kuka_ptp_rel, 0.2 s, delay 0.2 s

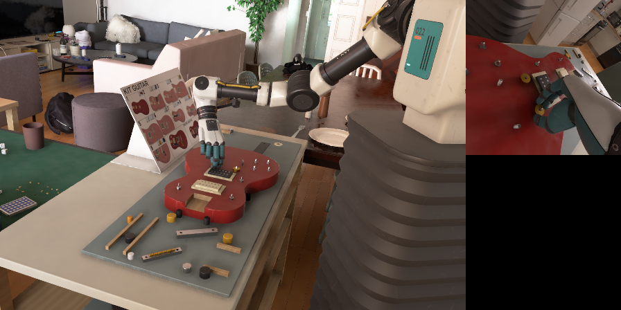R joints 27 33 59 63 -105 -110, 406 -413 68, 0 0 -100, -14 99 0, 17, tips 15 30 125, 24 63 126, 6 61 127, -10 40 66, -22 39 60. Torso joints 444. Base. Camera 611 739 604, -20 -90 -40, -98 18 9

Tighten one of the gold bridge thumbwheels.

PTP_REL {A1 -3.11, A2 1.70, A3 3.85, A4 3.81, A5 3.68, A6 6.37}
GRIP(0.5)
SET_thumb({thumb_x -0.6, thumb_y -1.3, thumb_z 0.9})
SET_middle({middle_x -0.5, middle_y 1.2, middle_z 0.7})
SET_ring({ring_x 0.0, ring_y 0.0, ring_z -1.4})
SET_little({little_x 0.2, little_y 0.0, little_z -1.5})
